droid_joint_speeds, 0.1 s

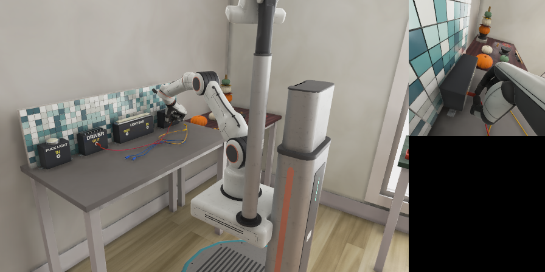R joints 20 45 67 -59 54 94, 798 -375 40, 37 -4 -93, -9 -100 0, 0, tips 23 55 155, 26 77 157, 9 64 89, -15 61 80, -32 60 72. Torso joints 327. Base. Camera -439 947 615, 55 -76 -35, -80 -60 2

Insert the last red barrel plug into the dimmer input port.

[0.00, -0.01, 0.01, 0.00, -0.01, 0.01, 1.00, -0.008, -0.090, 0.035, -0.019, 0.100, 0.035, -0.005, -0.010, 0.053, 0.005, -0.012, 0.052, 0.001, -0.007, 0.027, 0.000, 0.000, 0.000, 0.00]
